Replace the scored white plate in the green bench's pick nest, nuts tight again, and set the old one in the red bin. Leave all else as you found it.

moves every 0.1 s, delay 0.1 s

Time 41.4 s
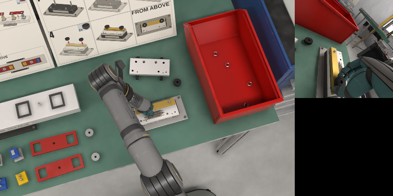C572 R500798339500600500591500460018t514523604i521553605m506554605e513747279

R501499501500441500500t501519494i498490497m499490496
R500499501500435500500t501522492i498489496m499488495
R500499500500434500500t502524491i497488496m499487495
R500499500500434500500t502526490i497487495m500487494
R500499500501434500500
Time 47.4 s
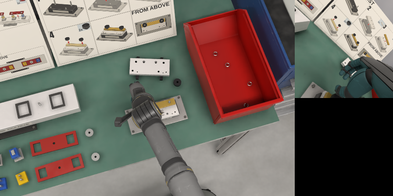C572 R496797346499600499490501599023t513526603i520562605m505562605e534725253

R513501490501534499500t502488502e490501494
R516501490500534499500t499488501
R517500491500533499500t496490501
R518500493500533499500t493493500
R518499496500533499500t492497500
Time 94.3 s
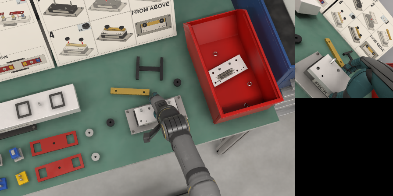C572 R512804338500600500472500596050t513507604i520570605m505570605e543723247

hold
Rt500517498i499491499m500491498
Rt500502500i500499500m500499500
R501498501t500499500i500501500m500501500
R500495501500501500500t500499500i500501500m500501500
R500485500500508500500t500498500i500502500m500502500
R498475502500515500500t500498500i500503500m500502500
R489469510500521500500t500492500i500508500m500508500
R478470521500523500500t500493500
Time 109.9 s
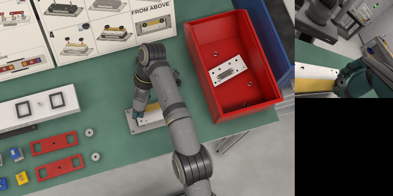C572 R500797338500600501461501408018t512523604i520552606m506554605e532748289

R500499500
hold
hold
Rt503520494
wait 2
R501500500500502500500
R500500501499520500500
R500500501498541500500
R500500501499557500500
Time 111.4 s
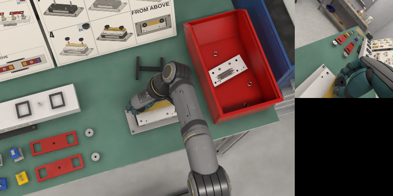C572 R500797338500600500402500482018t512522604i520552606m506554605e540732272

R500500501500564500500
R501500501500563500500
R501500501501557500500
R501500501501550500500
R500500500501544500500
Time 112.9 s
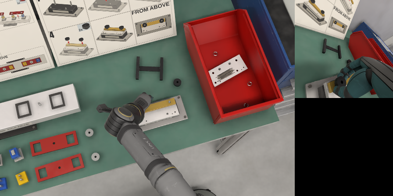C572 R500797339498600500577501563018t513523604i520552606m506554605e526729261

R502500501499565499500t504520494i498488496m499491497
R501500500499564499500
R501500500499564499500
R501500500499548499500
R501500500499527499500
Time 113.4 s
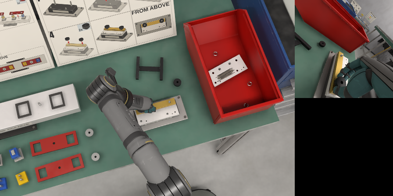C572 R501797339499600501598501479018t513522604i521552606m505554605e516742275

hold
hold
hold
R509500503499489500500t503514496i498492497m500494498
R516500505499478500500t501503500i500498500m500499500
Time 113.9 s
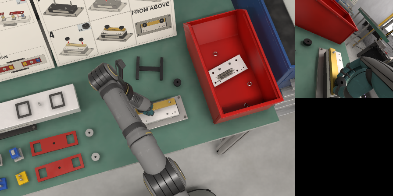C572 R501797339501600501590500457017t513522604i521552606m505554605e515747280

R519499508500470500500t500500499i500501500m500501500
R519500509500468500500t500502499i501505501m500504500
R515500507500468500500t498503499i501505500m500504500
R512499504500467499500t498503499i500505500m500504500
R509499501500467499500t497498500i500510500m500507501
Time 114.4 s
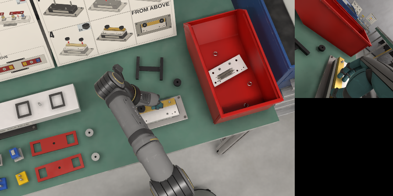C572 R507797342500600500600501495025t516516605i521553605m505555605e519738273

R506499498500467499500t496498499
R503499495500467500500t493498500i499506500m500504500
R500499493500467500500t491497500
R495499493500466500500t490494501
R491500494500466500500t491491501
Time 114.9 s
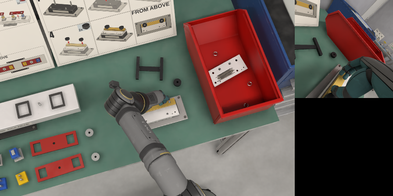C572 R510797342500600501590500543027t516522603i520562605m505561605e527730263

R487501497500466500500t495489501
R485501499500467500500t499490501
R485500502500468500500t501494500
R485499504500468500500t503497500
R485499507500468500500t504503500
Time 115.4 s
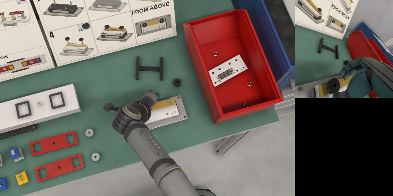C572 R504797341500600500558500582038t507511605i520562605m505562605e533725255

R485499509500468500500t505505500
R487500510500468500500t504507500
R489500512501468501500t505508500
R493500512500468501500t504510500
R497500511500468501500t502511499
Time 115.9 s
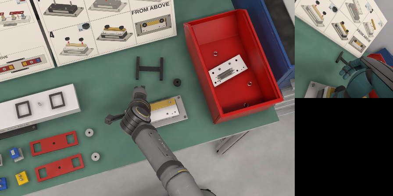C572 R498797344500600500512500599039t512510605i520562605m505562605e535725254

R501499510500468500500t500511499
R503500508500468500500t498508499
R506500505500468500500t495505499
R507500501500468501500t493501499
R507500497500468501500t493497500
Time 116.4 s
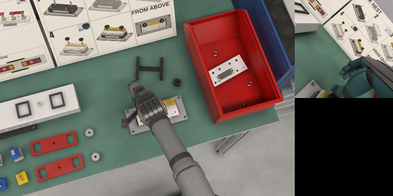C572 R497797347501600500463501593025t518524604i520562605m505562605e539725256

R506500493500468501500t493493501
R503500490500467501500t495490502
R501501487500467501500t497489502
R498500485499467501500t500490501
R496500483499468500500t502492501
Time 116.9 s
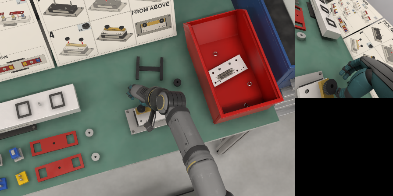C572 R499797344500600500424500565028t508521604i520562605m505562605e543725259

R494500483499468500500t505494501
R492500484500468500500t506496501
R490500486500468501500t508500500
R489500489500468501500t507503500
R490500492499468500500t505506500
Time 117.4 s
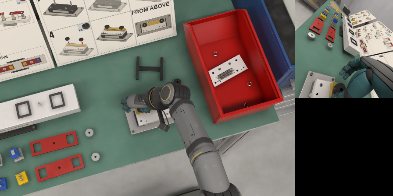C572 R496797337500600500402500520041t511508605i520562605m505562605e545727264

R491500496499468500500t502509500
R492500499500468500500t500509499
R494500502500468500500t497509499
R497501505500468500500t494508499
R500501507500468499500t491505500
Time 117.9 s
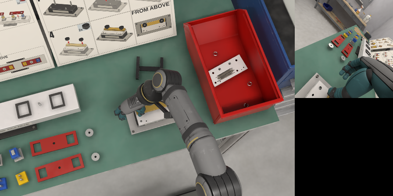C572 R492797334500600500404499471033t521516604i520562605m505562605e544733274

R505502508500468499500t490501500
R509502507500468499500t491496501
R512502505500468500500t493492501
R515502503500468500500t496490501
R517502500500468499500t499489501
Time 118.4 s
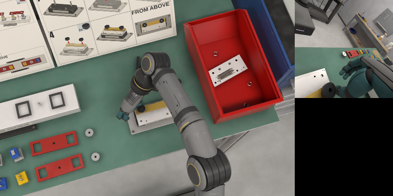C572 R493797336500600500430500429024t509525603i520562605m505562605e541743286

R518501499500470499500t502489501
R515500503500480499500t505491501
R512499508t508495501
R506499508500497500500t506500501
Rt503504500
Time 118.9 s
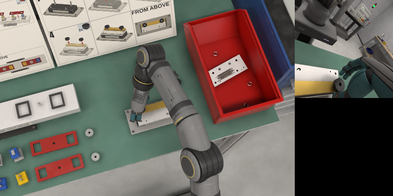C572 R500797338500600500461500408037t510512604i520562605m505562605e538750292

Rt501505500
hold
hold
R502500492
R503500484
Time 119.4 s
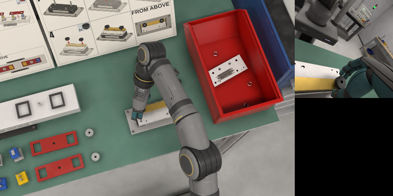C572 R500797339500600500462500408033t513516605i520562605m505562605e538751292

R503500480
R501500482
R497500485t501506500
R493499488t500508499
R488499492t498510499
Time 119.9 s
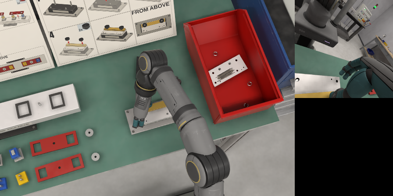C572 R501797332500600500462500408039t515510605i520562605m505562605e541744287

R485499497t496510499
R485500503t493507499
R486500508t490504499
R491501512t490499500
R496501514t492495500
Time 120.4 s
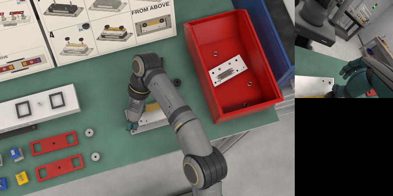C572 R496797331500600500462500408024t515525603i520562605m505562605e539745287

R503501514t495492501
R508501512t498490501
R512501507t501491502
R514500503t504493501
R515500498t506494501
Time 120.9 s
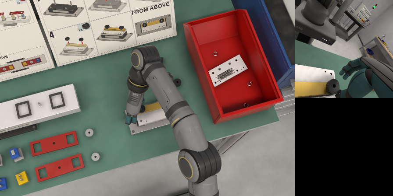C572 R496797336500600500462500407030t505519603i520562605m505562605e537749291

R514500494t509497501
R509499489t511500501
R504499486t510505501
R498499486t508507500
R493500488t504510500
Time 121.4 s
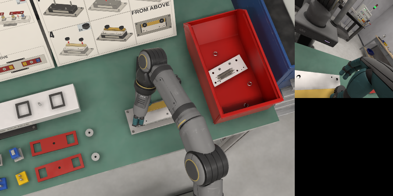C572 R501798333500600500462500408041t513508605i520562605m505562605e541745288

R489500493t501509499
R487500498t498507499
R486499503t495506499
R487500507t493503500
R491500512t491499501
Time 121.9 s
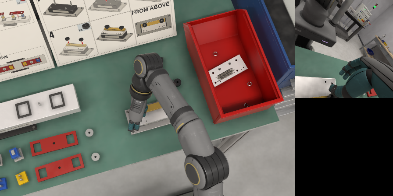C572 R497797330500600500461500408028t522521604i520562605m505562605e540744287

R497501515t490495501
R503502515t491491501
R508502513t493488501
R513502508t497486502
R515501505t501487502
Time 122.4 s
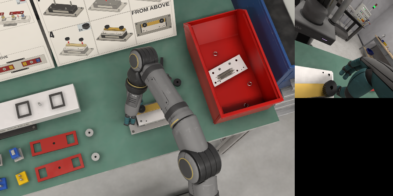C572 R496797335500600500462500407026t507523603i520562605m505562605e537749291

R514500507t504490501
R512499510t507494501
R507499509t507499500
R503500505t504504500
Rt502506500
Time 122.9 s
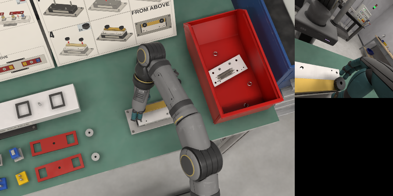C572 R500797338500600500462500408038t511511605i520562605m505562605e538751292

hold
hold
Rt500503500i500497500m500498500
R500499500500501500500t500505500i500495500m500495500
R500499500500503500500t500505500
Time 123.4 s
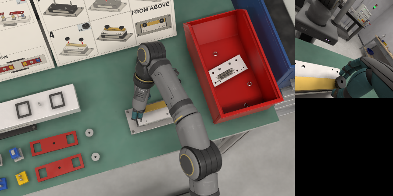C572 R500798339500600500462500408031t513517605i520561605m505561605e538751292

R500500500500503500500t500505500i500495500m500495500
R501500500500504500500t500505500i500495500m500495500
R501500500500505500500t500505500i500495500
R501499500500511500500t500501500i500499500m500499500
R501500501500527500500t501511497i499495498m500496498
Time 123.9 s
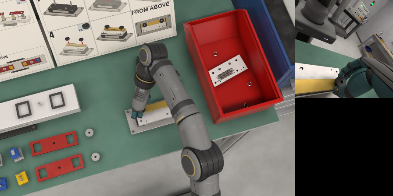C572 R500798339500600500456500410020t513522605i520555606m506555606e539750292

R500500501500545500500t502521493i499491497m499491496
R500499500500557500500t503527489i498487495m499487494
R500499500500562500500
R500499500500563501500t503526490i498486496m500487495
R500499500500563501500
